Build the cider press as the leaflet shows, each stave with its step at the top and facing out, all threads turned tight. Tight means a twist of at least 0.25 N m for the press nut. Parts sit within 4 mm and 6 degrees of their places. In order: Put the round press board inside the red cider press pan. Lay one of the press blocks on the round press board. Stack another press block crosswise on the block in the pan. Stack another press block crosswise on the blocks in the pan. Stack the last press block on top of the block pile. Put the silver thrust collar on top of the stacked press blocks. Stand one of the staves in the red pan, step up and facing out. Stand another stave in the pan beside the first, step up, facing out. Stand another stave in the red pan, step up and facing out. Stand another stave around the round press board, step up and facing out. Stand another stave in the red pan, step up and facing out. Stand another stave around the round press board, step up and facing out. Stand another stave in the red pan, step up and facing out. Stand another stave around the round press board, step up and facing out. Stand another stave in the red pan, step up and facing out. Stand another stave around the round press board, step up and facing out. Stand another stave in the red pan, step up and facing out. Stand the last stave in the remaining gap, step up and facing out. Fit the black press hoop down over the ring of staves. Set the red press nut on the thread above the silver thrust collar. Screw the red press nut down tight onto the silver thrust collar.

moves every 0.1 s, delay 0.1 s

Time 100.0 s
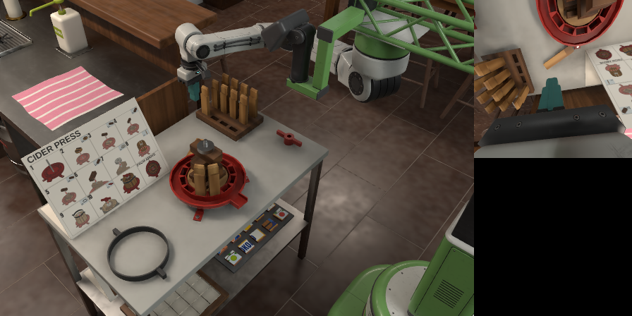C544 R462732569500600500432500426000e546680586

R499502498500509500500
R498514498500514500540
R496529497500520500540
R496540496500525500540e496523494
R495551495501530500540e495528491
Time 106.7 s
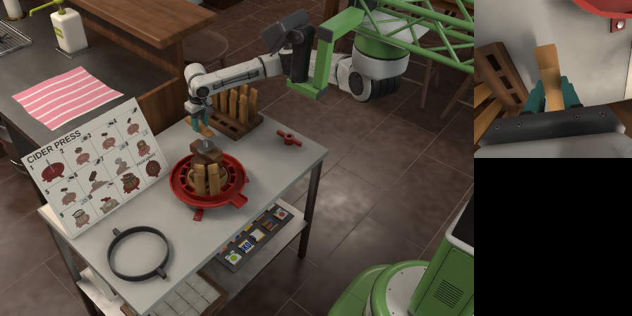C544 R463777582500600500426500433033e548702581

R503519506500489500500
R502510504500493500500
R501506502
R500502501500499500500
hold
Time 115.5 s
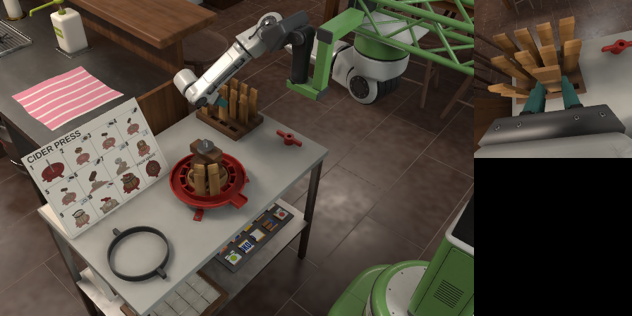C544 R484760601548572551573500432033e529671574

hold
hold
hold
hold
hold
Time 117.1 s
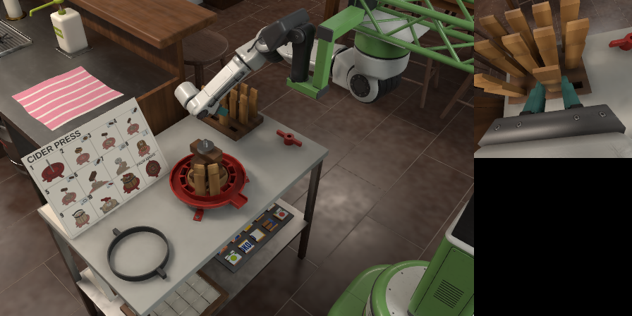C544 R484770601548570553574500433033e528681573

hold
R500500500
hold
R500500500500500500511
hold
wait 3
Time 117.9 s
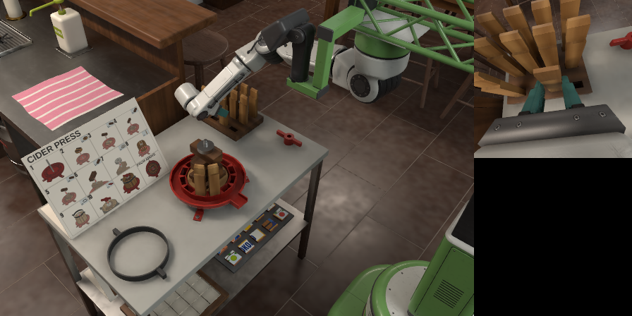C544 R484771601548570553574500433040e528682572

hold
R500498499
R498494497
R495488494
R491480490500499501500
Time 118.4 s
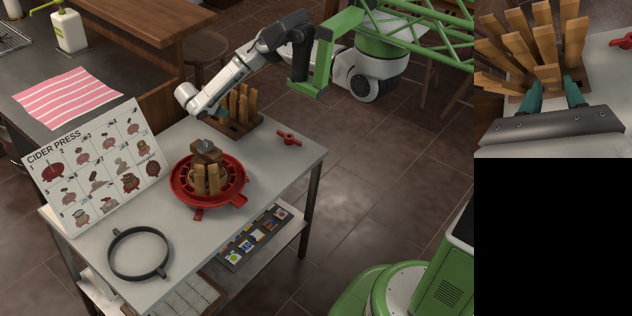C544 R484769600548570553574500433044e528681572

R488472488499497501500
R489465491495490503500
R493462497491480506475
R498463504486470508500e543453533
R501469506482462508500e557455535
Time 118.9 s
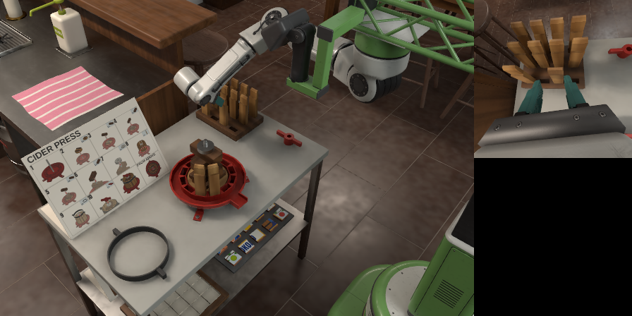C544 R479755596535576555584500446044e532669577

R503480507479458505500e562469532
R505491506477456502500e558483526
R505501505478458499500e548494519
R506505505479461497500e535502513
R507509504481463494500e521507508
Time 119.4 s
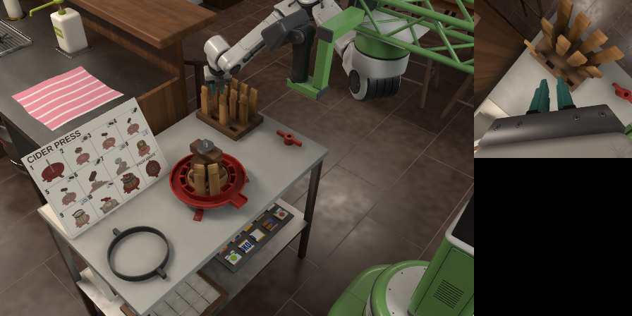C544 R481746599494596529597499524019e560654592

R509510504483464493500
R508509503487469493500
R507507503491477493500
R504504501495486495500
R502502500497493497500
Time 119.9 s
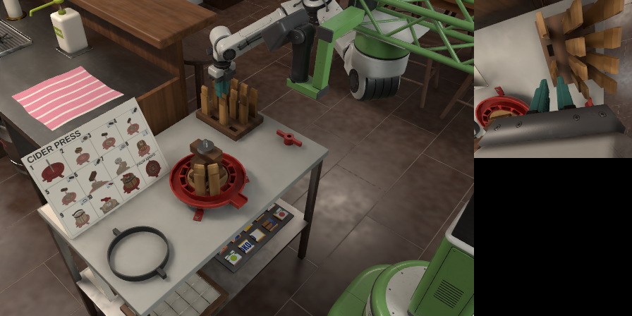C544 R485751601498600501571500571019e566660595

R501500501499497499500
hold
hold
hold
hold
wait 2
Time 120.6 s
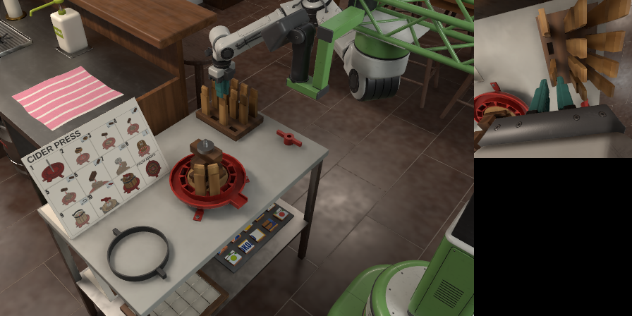C544 R485751601500600500568500574019e565661595

hold
hold
R500505499
R500512499e496504499
R500518498
R500518499500500500481
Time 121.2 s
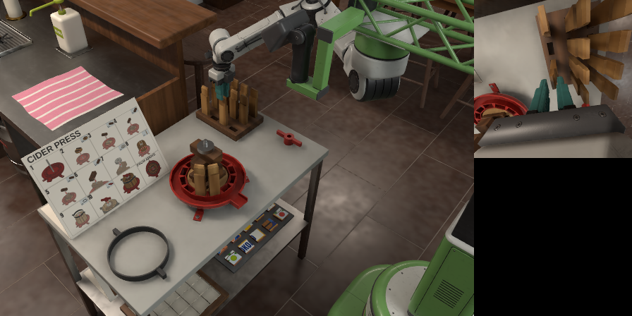C544 R485755601500600500568500574019e564662595

R500514499
R501508500
hold
hold
hold
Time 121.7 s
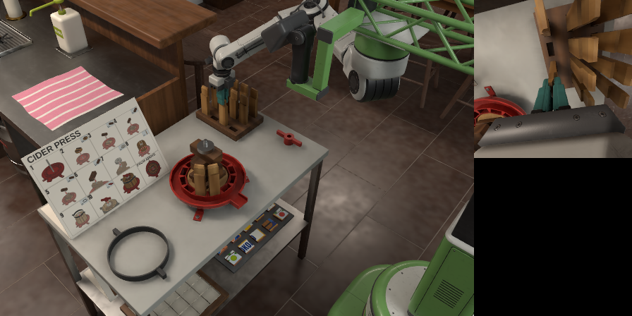C544 R485760601500600500568500574009e564666595

hold
R500500500
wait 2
R500493499
R500485499
R500471499500501500500e503482500
R498459498500503500500e502472498
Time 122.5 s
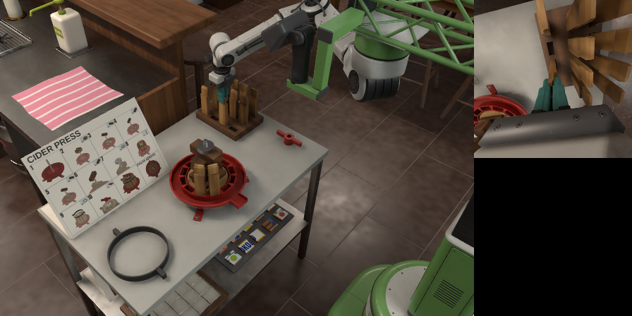C544 R485756601500600500568500573008e564664595

R495452491500509500500e499468496
R491453482500516500500e497470494
R485463471500527500500e489476492
R480477461499537500500e480481489
R476489453499544500500e472485486
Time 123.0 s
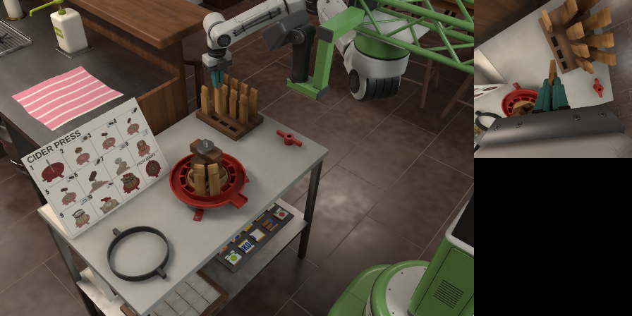C544 R480734591499600500588501548008e563649592

R474496449500548500500e468487483
R473499448500550500500e465489480
R474499448500550500500e464490478
R474498448500550500500e464492476
R473498448500551500500e464492473
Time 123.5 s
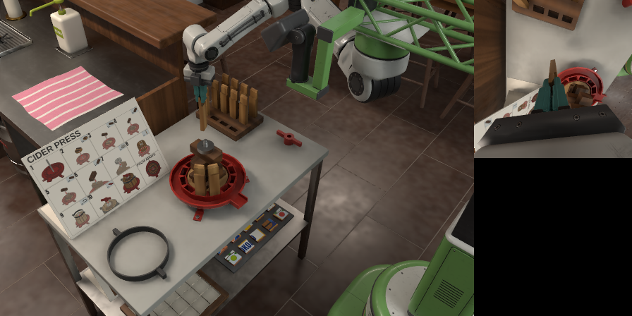C544 R466732564500600500593500463008e547643583

R473499448500551500500e464493470
R473499448500550500500e465494467
R475499448500550500500e467494465
R476499447500550500500e469496464
R480498446500550500500e472495463
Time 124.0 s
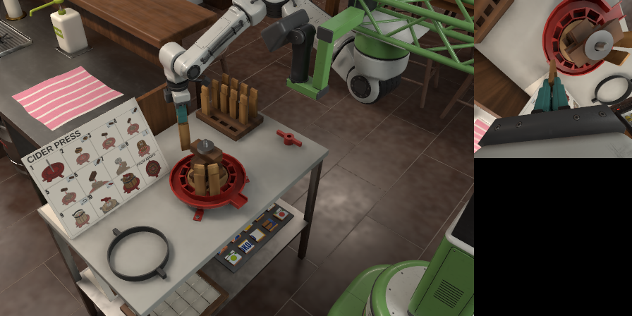C544 R452732536500600500526500404008e528639566

R486499446500549501500
R496499451500545501500e484500477
R506502458500539500500e491509492
R516509467500531500500e496517505
R523515473500522500500e500512507
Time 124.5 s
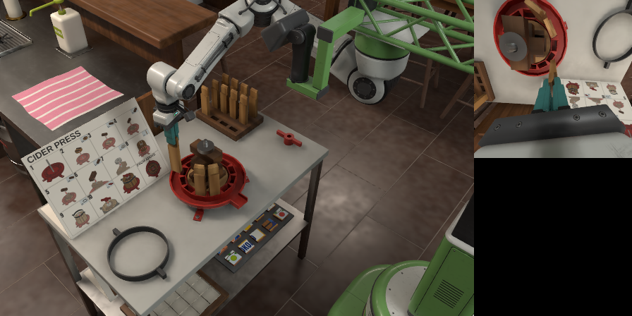C544 R449732510500600501449501414008e517639552

R524516483499514500500e502505506
R520514490499508500500e502507507
R513509496e502511509
R507505498500501500500e501511507
R503501499e500507504
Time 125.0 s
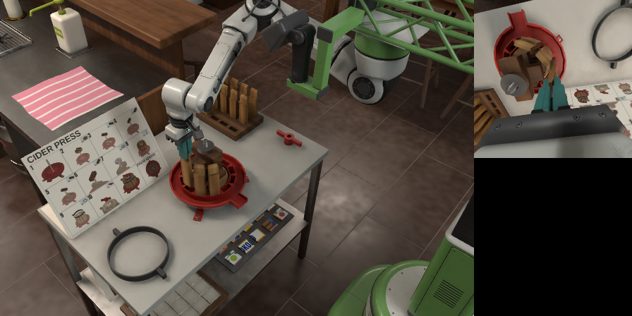C544 R459739503500600500434500425008e517644555

Re500502501
hold
hold
hold
R500505500500501500500
R500510500
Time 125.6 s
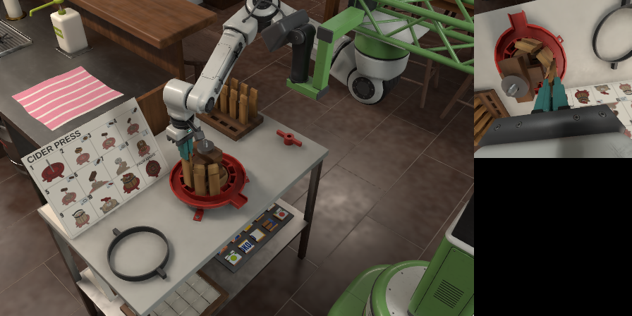C544 R460740503500600500433500425008e517646556

R500514500
R500515500
R500516500
R501515500
R501511500
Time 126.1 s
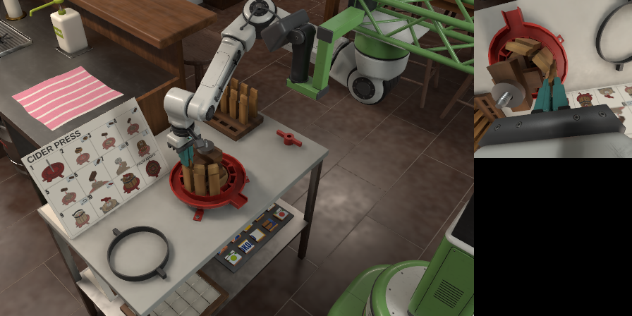C544 R459747503500600500433500426008e516651556

R500507500
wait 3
R501500500500500500510
R501500500500500500509
hold
R500500500
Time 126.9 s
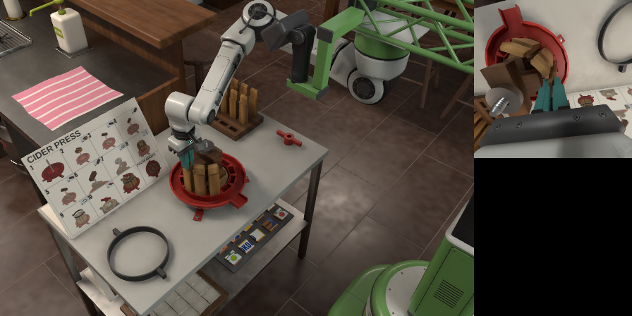C544 R460750503500600500433500426008e515653556

hold
hold
R500496499e500494498
R500490500
R500479501
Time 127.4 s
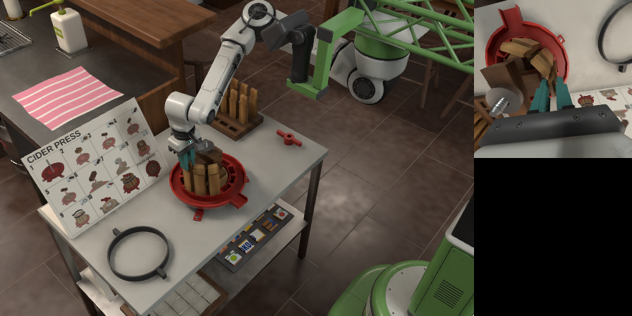C544 R460750503500600500433500426017e515653556

R501468504
R503465514e514477510
R505471529e520479517
R507484544500500500503e524487524
R509498556e528496530
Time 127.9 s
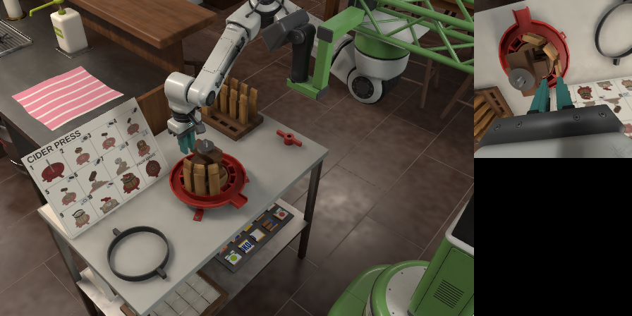C544 R460737508500600500433500426017e521643560

R512506562e530500531
R516510563e532503531
R520511562e533503529
R525511561e536503528
R528511559e538502526
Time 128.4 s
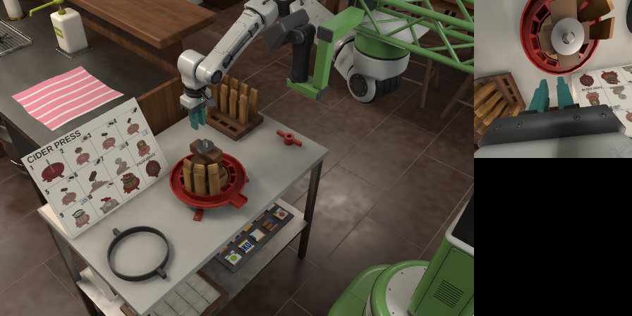C544 R468738542500600500433500426020e537643576

R531511557e538502523
R533511556e539502521
R536511555500501500500e539503519
R536511554e538503516
R536511554e537505514
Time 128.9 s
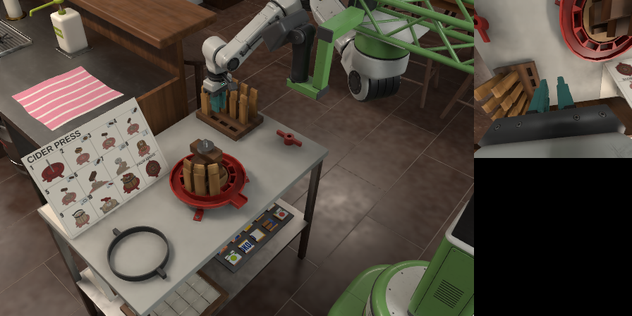C544 R484744572500600500433500426020e558644589

R535511552e535507512
R533510549e531506509
R528508541
R520505530
R513503519
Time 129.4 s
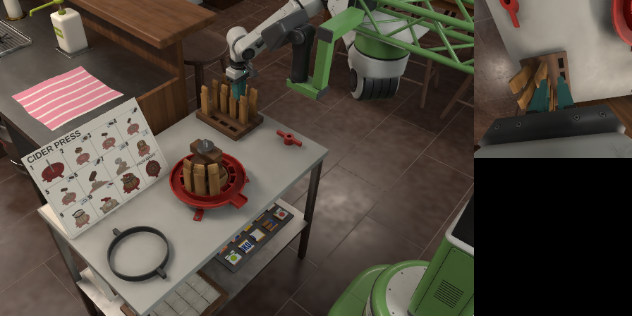C544 R502750599500600500432500426020e576647595

R507502510
R503501505
hold
hold
hold
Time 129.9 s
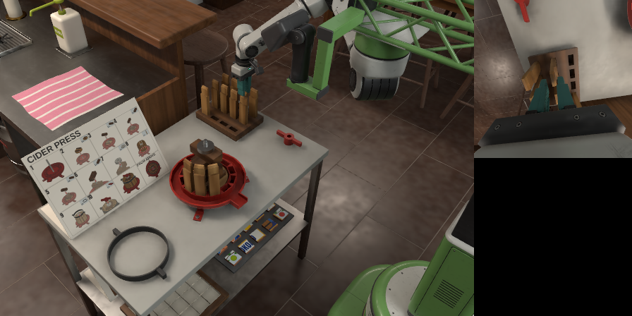C544 R506751605500600500432500426020e580649596

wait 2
R500505500
R500512499
R500517499e493508501
R500518500500500500480e493509501
R500514500
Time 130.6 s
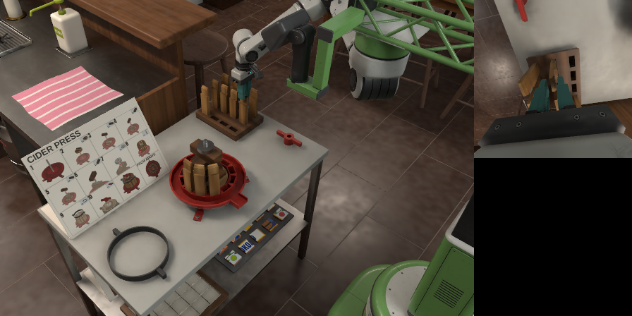C544 R506756605500600500432500426020e578651596

R500509500
hold
hold
hold
hold
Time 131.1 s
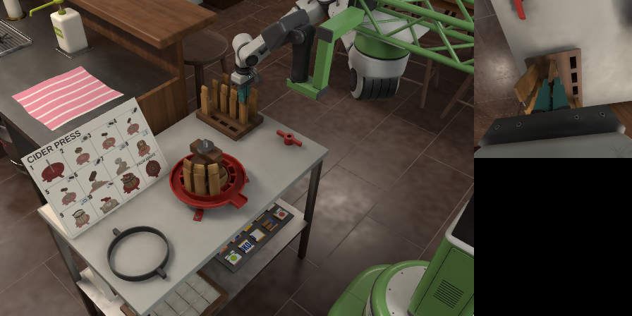C544 R505760605500600500432500426009e577654596

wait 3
R500493500
R501484499
R502470499500499500500
R504460497500498499500
R509460491500495499500e519480497
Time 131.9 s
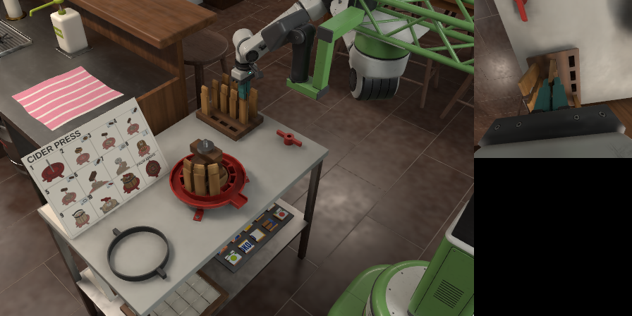C544 R506753604500600500433500426008e579650596

R515468483500490500500e525485498
R517481471500484500500e526497501
R514490459500478500500e520504502
R505497447499474500500e505503501
R497498438499471500500e488498499
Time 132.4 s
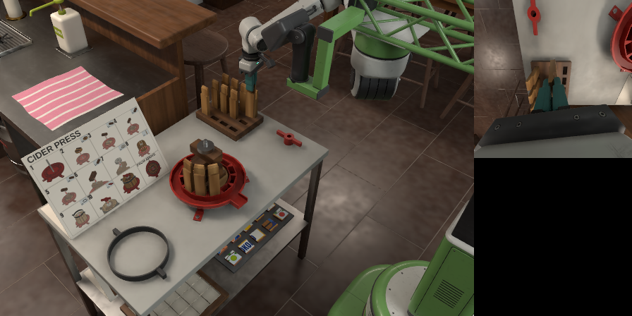C544 R512739592500600501452501412008e590644595

R491499433500470500500e475497498
R489499433500470500500e468499497
R488500434499470500500e463503496
R487500434499471500500e456504493
R487499433500471500500e451504490
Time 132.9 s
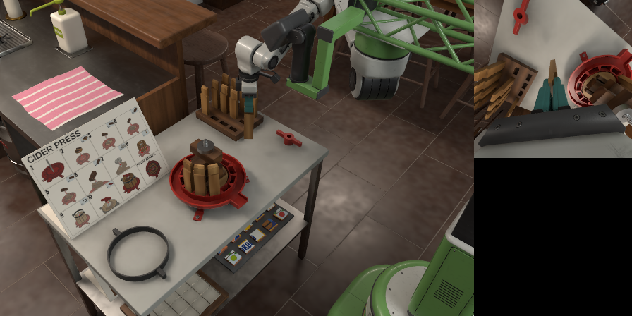C544 R509739561500600501499501400008e578644594

R487499433500471500500e448505486
R487500435500471500500e446507482
R488500439500473500500e447507478
R490499448499477500500e456505478
R490500458499481500500e464504479
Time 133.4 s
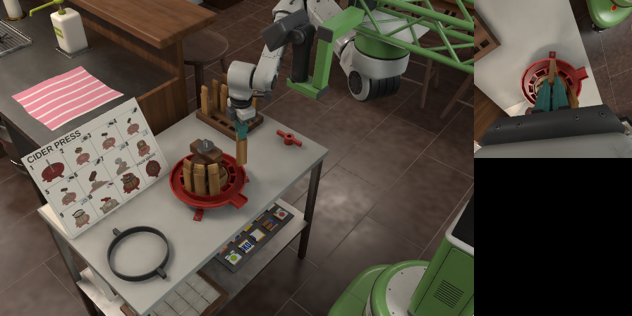C544 R502739523500600501555501416008e550646586

R486500468500486500500
R481501476500491500500
R478501484499494500500
R478502489500496500500
R484501493
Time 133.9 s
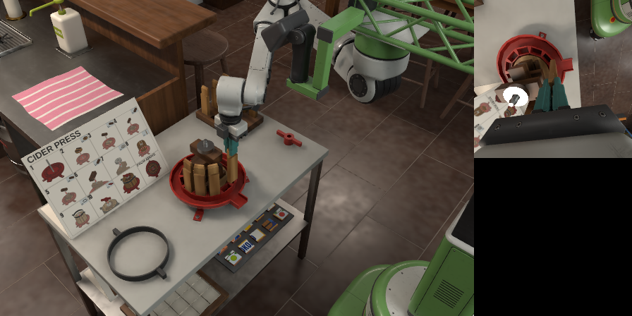C544 R493739507500600500573500432008e534649576

R492500496
R497499499
hold
hold
hold
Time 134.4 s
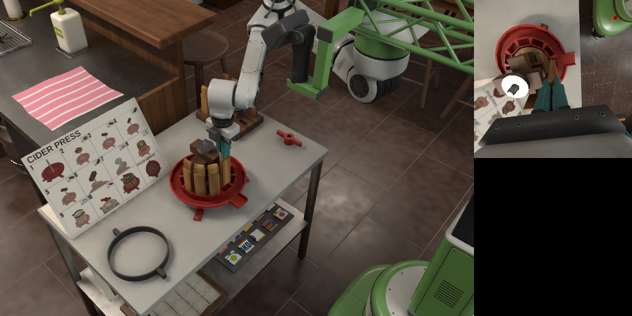C544 R489740505500600501574500433008e531651573

hold
R500505500499500500500
R500511499499499500500e498506500
R500514499e497509500
R500515499e497509500
R501516500e497511500
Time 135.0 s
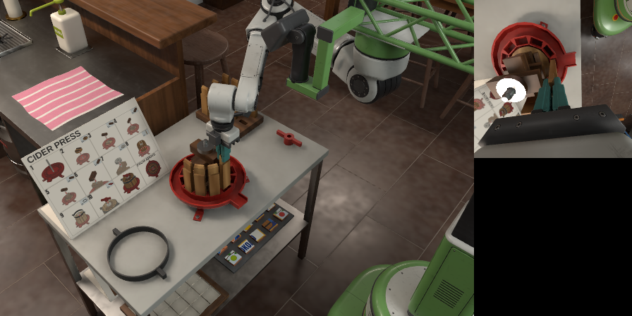C544 R488744505500600500575500433008e530653573

R501515500e498511501
R500511500e498508500
R500507500e499505500
R500503500e499502499
hold
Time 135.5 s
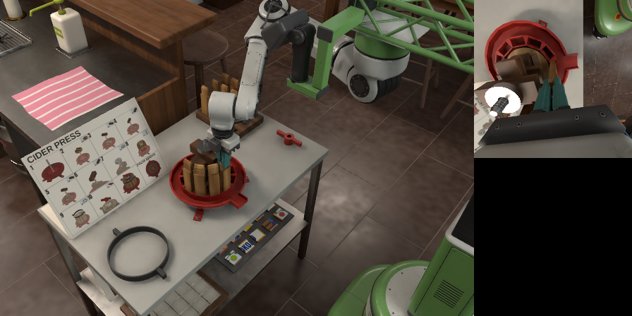C544 R489751505500600500575500434008e529658573

hold
R500500500500500500510
R500500500500500500509
hold
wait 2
R500499500
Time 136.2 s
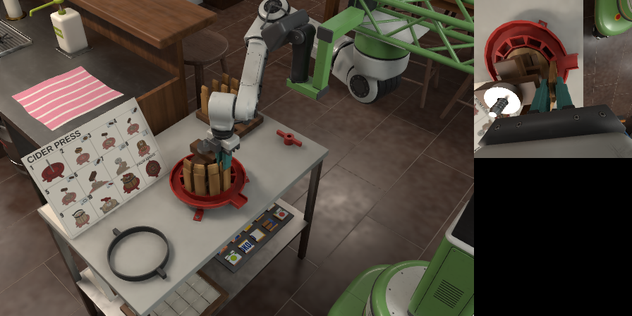C544 R489751505500600500575500434017e528658573

R500498500
R500493500
R500487500
R501480502500499500500
R501476507500497500500
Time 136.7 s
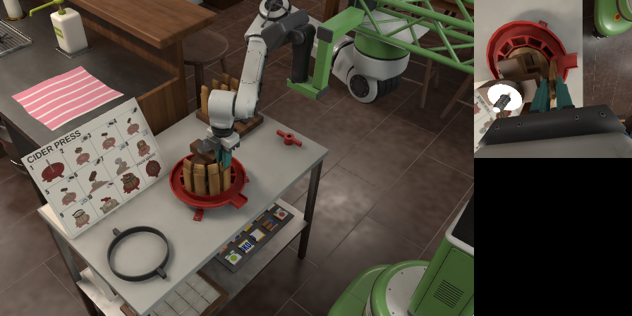C544 R488748505500600500575500433017e529656573

R502480520500492500500e518482511
R503488534500486500503e526484517
R504496549500480500500
R504502558500476500500
R504506564500474500500e540500524
